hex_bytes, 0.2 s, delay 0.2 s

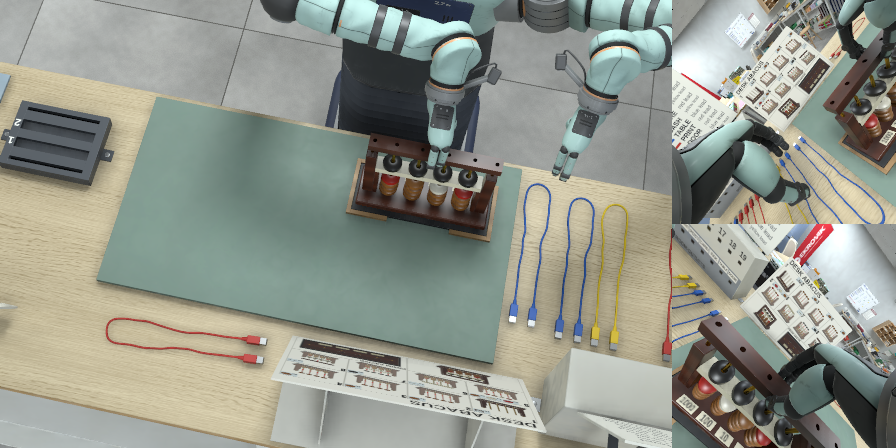R 224 1522 804, 0 100 0, -21 0 -98, 21, tips 13 23 105, 17 56 105, 4 56 105. L 436 1495 785, 0 100 0, 35 0 94, 49, tips 13 -9 105, 18 -70 105, 3 -70 106. Base. Camera 2583, 3 92 40, 100 -3 0

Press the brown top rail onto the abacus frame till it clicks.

7FF7FF846800800800EC4800800800800800800800800800800800800800800800650800800800800800800800800800800800800
